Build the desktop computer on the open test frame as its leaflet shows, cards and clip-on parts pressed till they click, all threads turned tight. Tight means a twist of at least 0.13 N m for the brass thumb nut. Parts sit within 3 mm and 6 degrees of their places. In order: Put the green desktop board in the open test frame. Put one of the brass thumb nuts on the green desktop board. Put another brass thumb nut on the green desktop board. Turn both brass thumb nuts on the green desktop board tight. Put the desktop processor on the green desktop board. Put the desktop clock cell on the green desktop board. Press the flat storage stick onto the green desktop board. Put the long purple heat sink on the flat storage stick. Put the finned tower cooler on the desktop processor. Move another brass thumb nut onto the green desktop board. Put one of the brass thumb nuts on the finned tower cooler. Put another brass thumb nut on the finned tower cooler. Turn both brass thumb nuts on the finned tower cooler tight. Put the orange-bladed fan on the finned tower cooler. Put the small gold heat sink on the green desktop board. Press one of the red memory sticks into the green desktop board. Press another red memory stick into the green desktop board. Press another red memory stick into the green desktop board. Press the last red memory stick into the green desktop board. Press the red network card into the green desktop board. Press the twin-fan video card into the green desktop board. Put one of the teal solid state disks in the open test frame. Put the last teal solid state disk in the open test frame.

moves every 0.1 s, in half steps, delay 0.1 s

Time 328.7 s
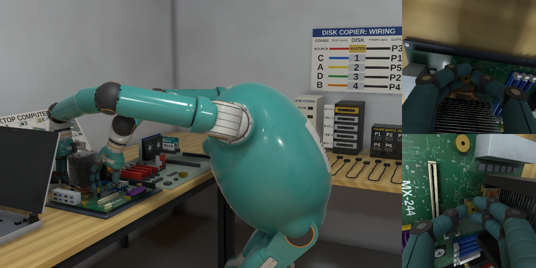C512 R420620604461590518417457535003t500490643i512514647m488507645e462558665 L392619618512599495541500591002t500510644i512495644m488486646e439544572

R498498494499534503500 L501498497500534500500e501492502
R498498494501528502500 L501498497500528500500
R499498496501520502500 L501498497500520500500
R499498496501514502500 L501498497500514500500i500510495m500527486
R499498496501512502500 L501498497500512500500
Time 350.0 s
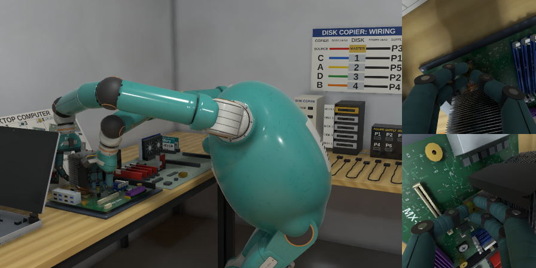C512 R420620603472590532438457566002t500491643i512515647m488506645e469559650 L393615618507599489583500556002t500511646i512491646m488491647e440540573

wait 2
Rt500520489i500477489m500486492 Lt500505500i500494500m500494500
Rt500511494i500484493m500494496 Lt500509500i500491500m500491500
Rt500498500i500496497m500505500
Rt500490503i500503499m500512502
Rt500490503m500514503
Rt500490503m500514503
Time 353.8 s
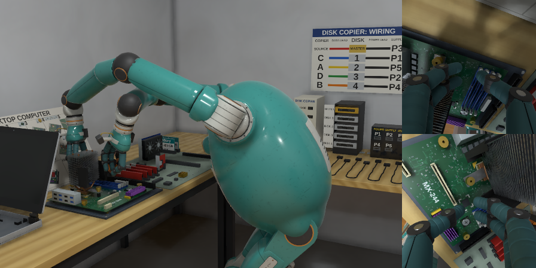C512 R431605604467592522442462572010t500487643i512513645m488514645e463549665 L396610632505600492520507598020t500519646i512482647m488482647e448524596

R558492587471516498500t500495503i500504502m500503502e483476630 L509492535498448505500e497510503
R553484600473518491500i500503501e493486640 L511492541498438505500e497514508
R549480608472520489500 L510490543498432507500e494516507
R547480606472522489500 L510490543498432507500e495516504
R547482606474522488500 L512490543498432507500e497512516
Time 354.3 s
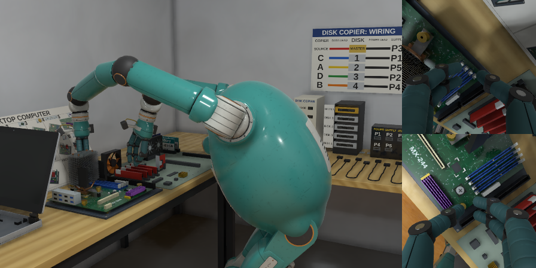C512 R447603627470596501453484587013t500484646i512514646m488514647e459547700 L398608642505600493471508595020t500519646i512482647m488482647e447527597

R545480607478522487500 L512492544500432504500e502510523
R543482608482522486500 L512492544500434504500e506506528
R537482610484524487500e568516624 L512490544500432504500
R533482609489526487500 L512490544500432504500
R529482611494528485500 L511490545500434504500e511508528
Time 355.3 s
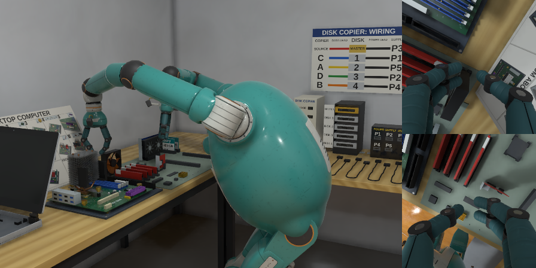C512 R466593688488599490503511599014t500484646i512515646m488514647e504547764 L405603667502600497400502495020t500519646i512482647m488482647e452531614

R519482613507530489500e612470537 L511492545501432502500
R518482611507530489500 L510494543501434502500
R518482611507532491500 L512492543501432504500
R521486612507532491500 L512498544501432502500
R521484606505528492500 L512494543501436502500
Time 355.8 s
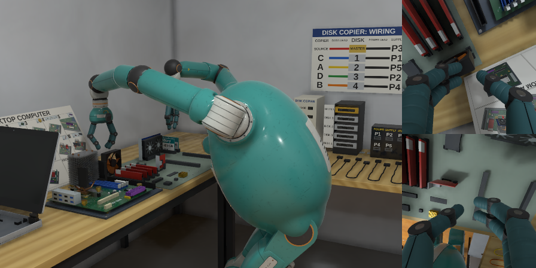C512 R471588716495600496529505595014t500484646i512515646m488514647e527541770 L407601678501600499418500442020t500519646i512482647m488482647e455535622

R517486592505524492500 L510498537501444502500
R513490570506520493500 L506498528501456502500
R505496537 L503502514500476500500
R500498513
hold
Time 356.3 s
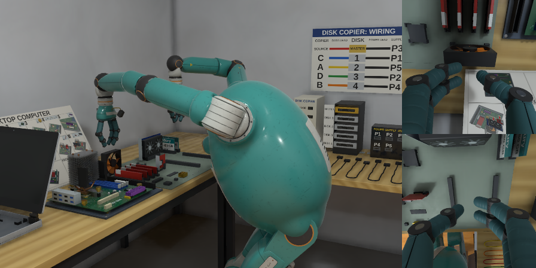C512 R476585737500600500548500588014t500484646i512515646m488514647e542537769 L410600687500600500452500412020t500519646i512482647m488482647e460544631

hold
Li500499500m500499500
Lt500509503i500491503m500490503
Lt500525505i500472505m500472505
Lt500545502i500456502m500460502
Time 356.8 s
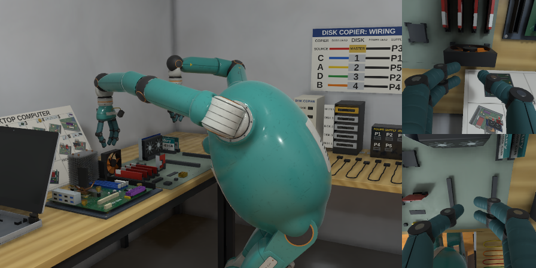C512 R475585737500600501547499588014t500484646i512515646m488514647e542537769 L410600687500600500451500413031t500525648i512476649m488476649e460544631

Lt500543497i500456497m500460497
R500500500500502500500 Li500470495m500469495
Lt500514496
hold
Lt500503499
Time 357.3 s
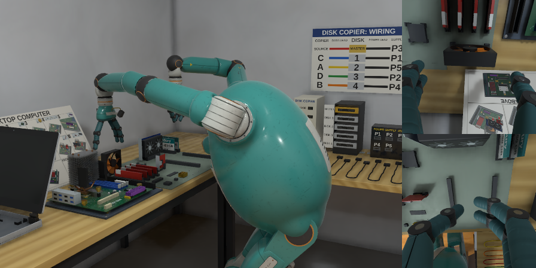C512 R475585737500600501548499588014t500484646i512515646m488514647e542537769 L410600686500600500451500413126t500573646i512427647m488427647e460544631

Lt500496499i500505499m500504499
Lt500492500i500507500m500506500
Lt500490503i500508502m500508502
Lt500498500i500502500m500502500
Lt500499499i500503499m500503499
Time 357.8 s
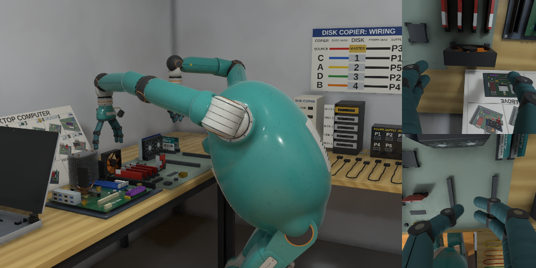C512 R475585737500600501548499588014t500484646i512515646m488514647e542537769 L410600686500600500451500413115t500566647i512434648m488434648e460544631

Li500501499
Lt500498499i500502499m500502499
Lt500489502i500509502m500509502
Lt500474502i500520502m500520502
Lt500496501i500503501m500504501
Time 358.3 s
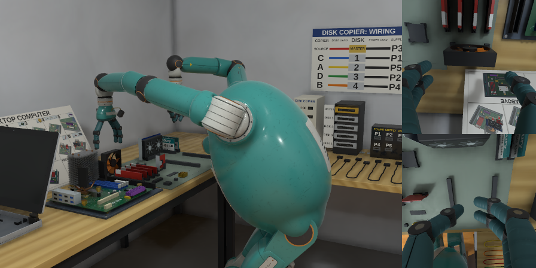C512 R475585737500600501548499588014t500484646i512515646m488514647e542537769 L410600686500600500451500413092t500554648i512445648m488445648e460544631

L502504499t500510497i500492498m500492498
L511522494t500515497
L517540489501500502500e480458463
L514548491
L507544495t500501500m500499500
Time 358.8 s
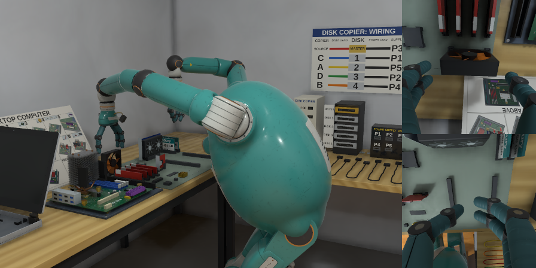C512 R475585737500600501548499588014t500484646i512515646m488514647e542537769 L412606685499600500451500413108t500563645i512438647m488437646e458538627

R500500500 L502526499
hold
hold
hold
Lt500494500i500505500m500506500
hold
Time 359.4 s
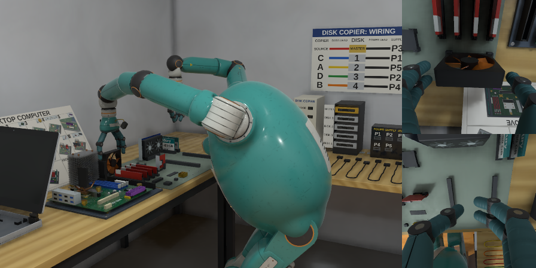C512 R475585737500600501548499588014t500484646i512515646m488514647e542537769 L412611685499600500451500413110t500564645i512437647m488437646e457539625

Li500505500m500505500
Li500505500m500506500
Lt500499500i500505500m500506500
Lt500498500i500505500m500506500
Lt500497500i500505500m500506500
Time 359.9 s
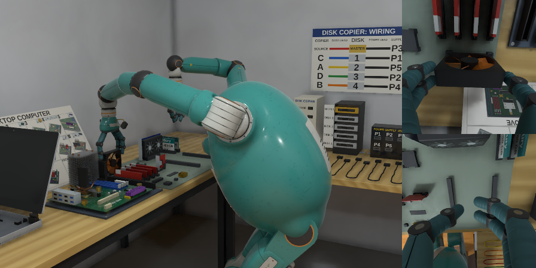C512 R475585737500600501548499588014t500484646i512515646m488514647e542537769 L412611685499600500451500413094t500558645i512445646m488447646e457539625

Lt500496500i500505500m500506500
Lt500496500i500505500m500500501
Lt500499500i500501500m500502500
Lt500489501i500509501m500511501
Lt500478500i500518500m500520499
Lt500470498i500524499m500525498
hold
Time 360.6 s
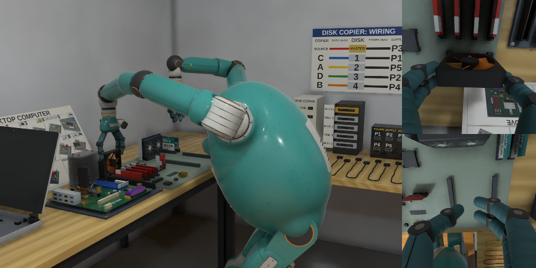C512 R476585737500600501548499588014t500484646i512515646m488514647e542537769 L412611685499600500451500413086t500554646i512451647m488451647e457539625

L499496498t500469497i500524498m500525498
L499488498
L500478500
L500468500
L502456493
L507442480
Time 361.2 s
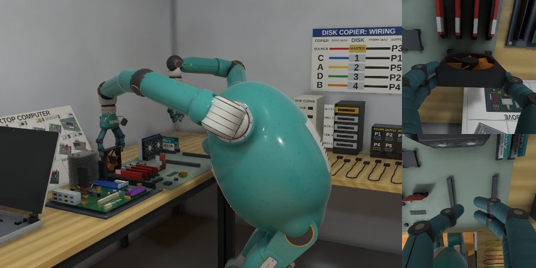C512 R475585737500600501548499588014t500484646i512515646m488514647e542537769 L412607685499600500451500413086t500554645i512451647m488451647e457537625

L514440458
L524450433
L532458415e490418399
L534458404e487432385
L535456401e490446378
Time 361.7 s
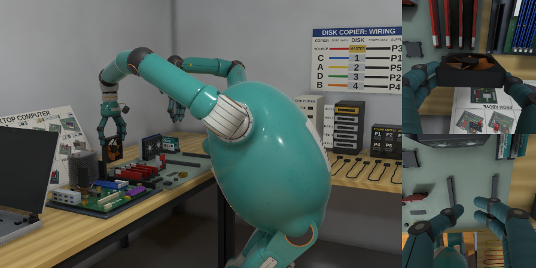C512 R476585737500600501548499588014t500484646i512515646m488514647e542537769 L417593671499600500452500412086t500554645i512451647m488451647e456518609

L538458398e497458379
L538458396e501472378
L536458397e501490378
L534456397e508496379
L529460395e509510381
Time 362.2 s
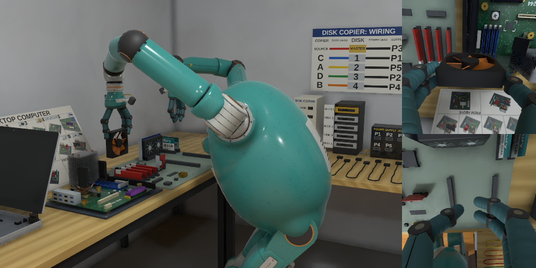C512 R476585737500600501548499588014t500484646i512515646m488514647e542537769 L428582644499600501452501413086t500554645i512451647m488451647e456508576

L515462394e508524386
L484472395499500498500
L453482402
L428494416
L421508433
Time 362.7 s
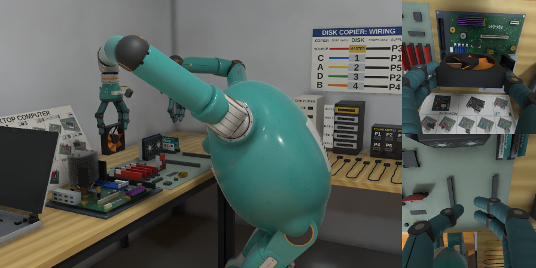C512 R476585737500600501548499588014t500484646i512515646m488514647e542536769 L428573616500600502451502413086t500554645i512451647m488451647e459513548

L437528453
L462536474
L483522489
hold
L500500500
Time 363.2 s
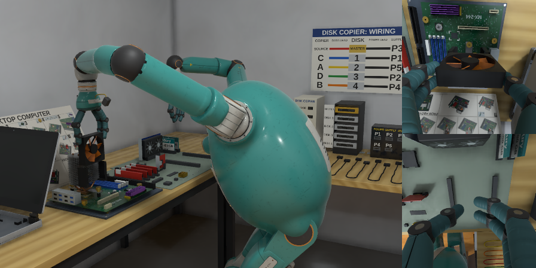C512 R475585737500600501548499588014t500484646i512515646m488514647e542536769 L414579605500600501451501413086t500554645i512451647m488451647e457518544

hold
L501500502
L500500506498500501500
L501502508
L500502504
L500504500
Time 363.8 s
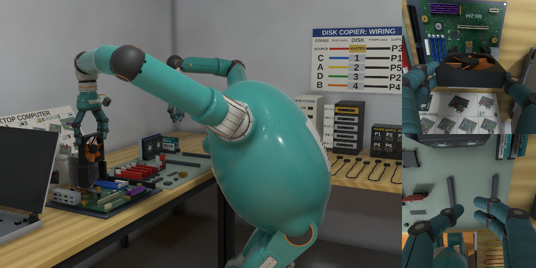C512 R475585737500600501548499588014t500484646i512515646m488514647e542536769 L414579606500600500451500413086t500554645i512451647m488451647e457518545

L500508500
L500510500
L500512500
L500512500
L500512500
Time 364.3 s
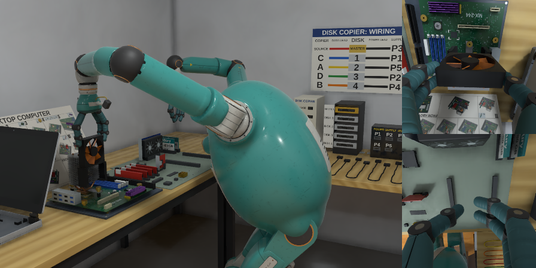C512 R475585737500600501548499588014t500484646i512515646m488514647e542536769 L414582606500600500451500413086t500554645i512451647m488451647e456519545

L500510500
L500510500
L500510500
L500512500
L500512500
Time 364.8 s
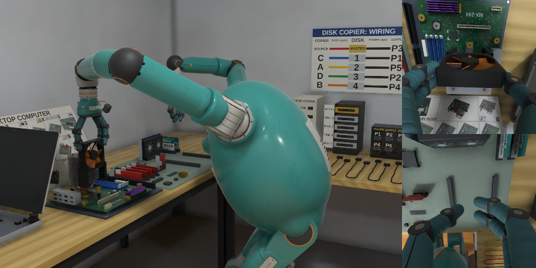C512 R475585737500600501548499588014t500484646i512515646m488514647e542536769 L414585606500600500451500413086t500554645i512451647m488451647e456520544

L500512500
L500510500
L500510500
L500510500
L500512500
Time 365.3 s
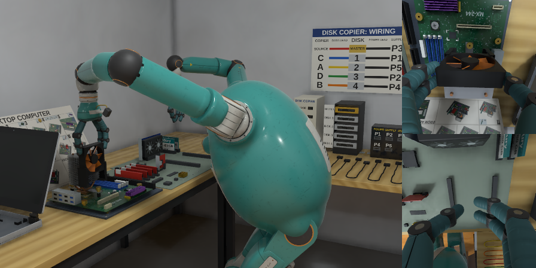C512 R475585737500600501548499588014t500484646i512515646m488514647e542536769 L414588606500600500451500413086t500554645i512451647m488451647e455521544

L500512500
L500510500
L500510500e501496504
L500512500
L500510500
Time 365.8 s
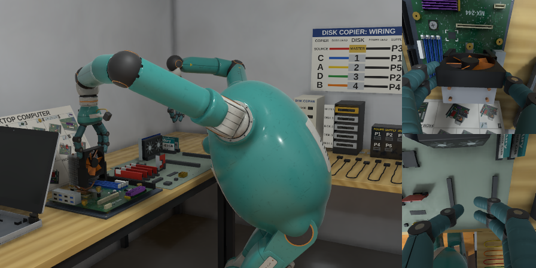C512 R475585737500600501548499588014t500484646i512515646m488514647e542537769 L414591606500600500451500413086t500554645i512451647m488451647e455522545

L499512498
L500512500
L500512500
L500510500
L499510498
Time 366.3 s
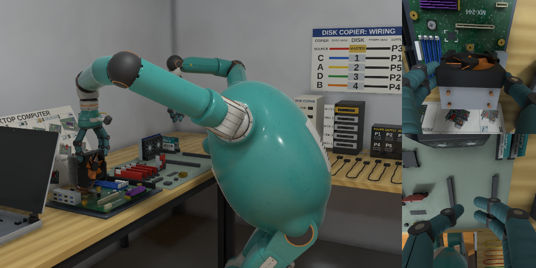C512 R475585737500600501548499588014t500484646i512515646m488514647e542537769 L414594606500600500451500413086t500554645i512451647m488451647e454522545

L499508498
L500508500
L500506500
hold
L499500498
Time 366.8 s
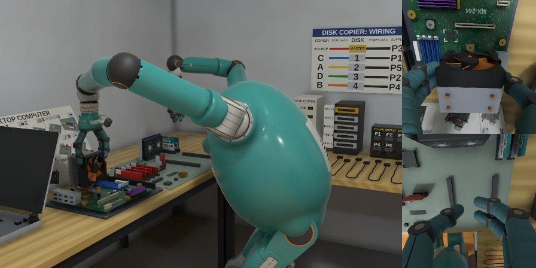C512 R476585737500600501548499588014t500484646i512515646m488514647e542537769 L414595606500600500451500413086t500553645i512450647m488451647e454523545

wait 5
L500502500
L500506500
L500512500
L499516498
L499518498
L499522498
L499528498
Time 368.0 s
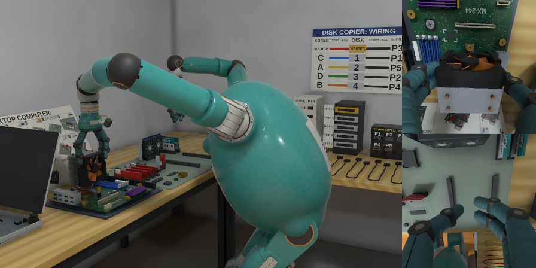C512 R476585737500600501548499588014t500484646i512515646m488514647e542537769 L414595606499600501451500413086t500553645i512451647m488451647e454523545

L499530498
L499530498
L499530498
L496502500500500500500
hold
hold
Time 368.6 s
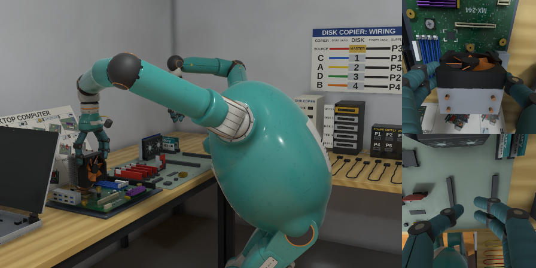C512 R476586737500600501548499588014t500484646i512515646m488514647e542537769 L414596606499600500451500413086t500554645i512451646m488451646e454523544

hold
hold
hold
L498500501
hold
hold
hold
L500500500
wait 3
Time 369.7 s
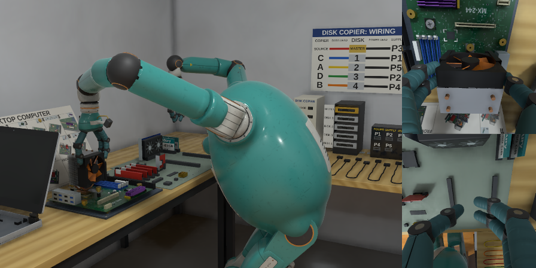C512 R476585737500600501548499588014t500484646i512515646m488514647e542537769 L414596606499600501451500413086t500554645i512451646m488451646e454523544

Lt500478499i500517499m500518499
L498502501t500494500i500505500m500505500
L496504500t500501500i500499500m500499500
Lt500502500i500498500m500498500
Lt500503500i500497500m500497500
Lt500504500i500497500m500496500
Lt500507500i500491500m500491500
Lt500504500i500493500m500493500
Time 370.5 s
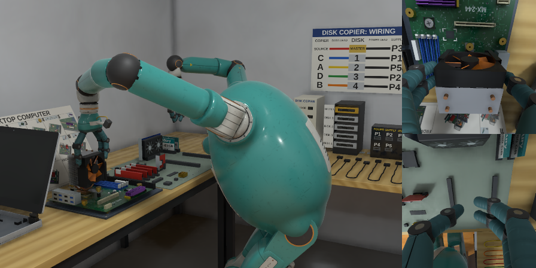C512 R475585737500600501548499588014t500484646i512515646m488514647e542537769 L413596606499600501451500413094t500558645i512447646m488447646e454524544

hold
Li500499500
Lt500499500
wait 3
L500498500
hold
L500490500
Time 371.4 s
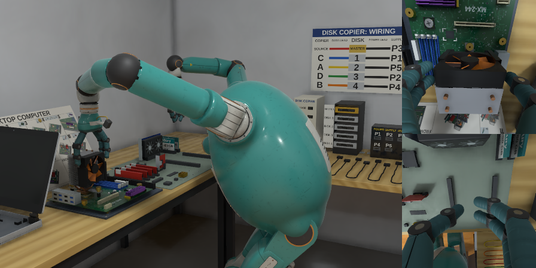C512 R475585737500600501548499588014t500484646i512515646m488514647e542537769 L414596606499600501451500413103t500561645i512440646m488440646e454523544

L502462499
L502440499
L502456499
hold
hold
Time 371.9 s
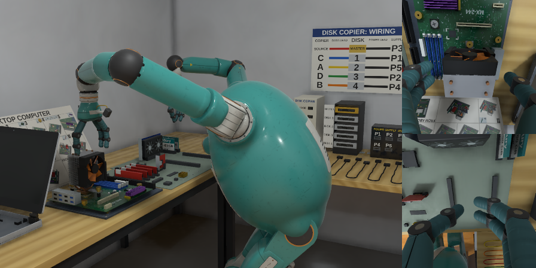C512 R476585737500600501548499588014t500484646i512515646m488514647e542537769 L414587606498600501451500413103t500561645i512440646m488440646e456521544

hold
hold
L527500526496516501500t500495500i500506500m500505500
L557500554494532502500t500488500i500513500m500512500
L577502574491542504500i500513500m500512500
L584504582490546502500t500492501i500513497m500512498e491474561
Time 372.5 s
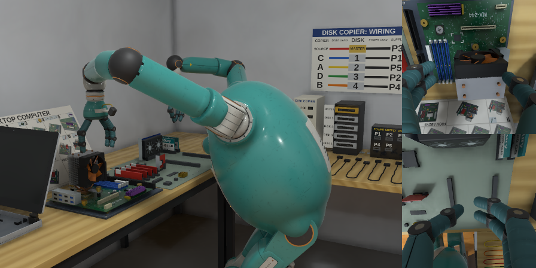C512 R475585737500600501548499588014t500484646i512515646m488514647e542537769 L420587612498600499441498419093t500556645i512446646m488445646e455519547

L587514583489550500500t500495501i500513491m500512492
L586522581489550500500t500496500i500514485m500513486
L585534579489550500500t500494496i500511488m500512487
L583542578489550500500t500492492i500509493m500511492
L582550576489550498500t500491489i500503498m500504497
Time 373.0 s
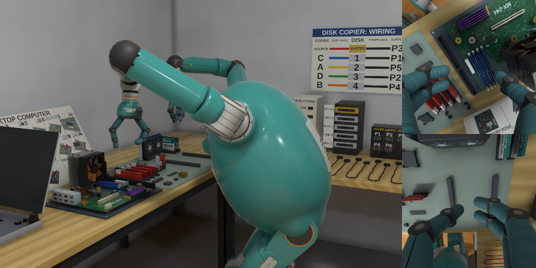C512 R475585737500600501548499588014t500484646i512515646m488514647e542537769 L445593635493599489410489458057t500544643i512470632m488469632e451515573

L580550577488548496500t500488487i500503499m500504499e498510614
L580552577488548496500t500490492
L579554575488548496500t500494497i500501500m500501500
L579558573487548494500t500501504i500504499m500504499
L577562574486548492500t500506503i500501500m500501500
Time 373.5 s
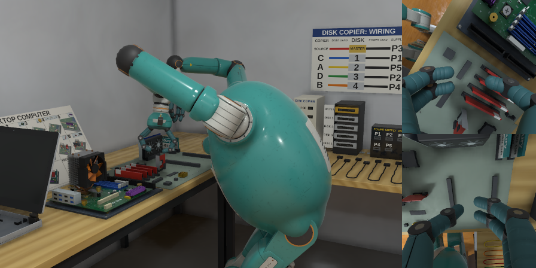C512 R476585737500600501548499588014t500484646i512515646m488514647e542537769 L466607656489598481401490503039t500529630i512473630m488473631e452521605

L576562572486548492500t500500498
L575560568486546492500
L565554559489540493500
L552544547492532495500t500497499
L529524525494518496500t500497500
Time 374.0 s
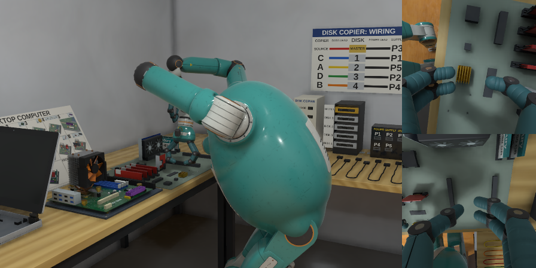C512 R476585737500600501548499588014t500484646i512515646m488514647e542537769 L484621672486595473409498541038t500530630i512475630m488475631e460533628

L509508507
hold
hold
hold
hold
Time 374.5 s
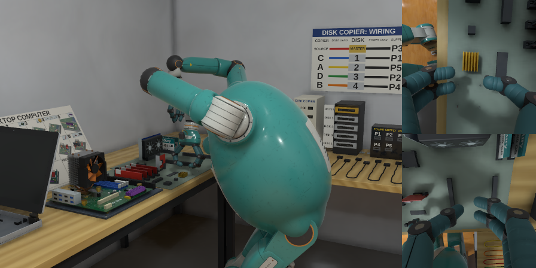C512 R475585737500600501548499588014t500484646i512515646m488514647e542537769 L487625675486595472412501548035t500527630i512474630m488475631e463537632

L488508485501500502500
L479518472
L482526475
L491528488502500499500
L497518497
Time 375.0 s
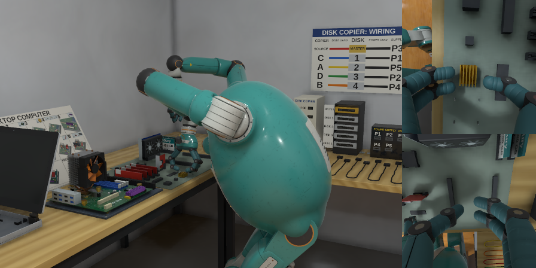C512 R475585737500600501548499588014t500484646i512515646m488514647e542537769 L484629671485595473412500548035t500527630i512474630m488475631e461537630

L499506498
hold
hold
Lt500496500i500504500m500504500
Li500505500m500505500
Lt500496500m500505500
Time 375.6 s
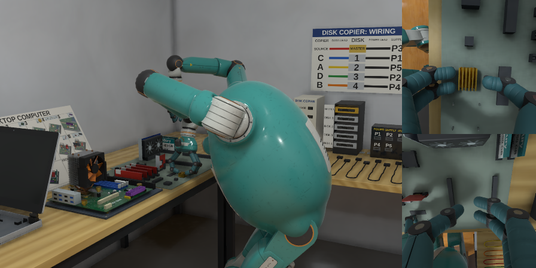C512 R475585737500600501548499588014t500484646i512515646m488514647e542537769 L484630670485595473412500548032t500525630i512476630m488476631e460539629

Lt500497500i500505500m500505500
Lt500497500i500505500m500505500
Lt500497499i500505500m500505500
Lt500497499i500505500m500505500
Lt500501499i500501500m500501500
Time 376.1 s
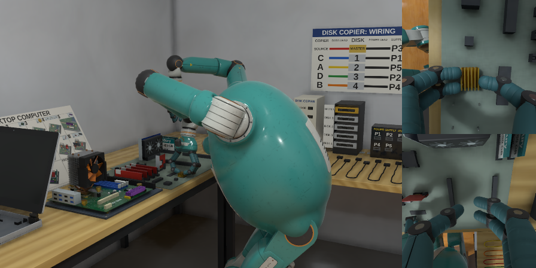C512 R475585737500600501548499588014t500484646i512515646m488514647e542537769 L484630670485595473412500548020t500521630i512483631m488483631e460538629

Lt500493496i500505497m500505497
Lt500485491i500511493m500511493
L500498500t500480488i500515491m500515490
L500488500t500482489m500515491
L496474495t500480489i500517492m500517492
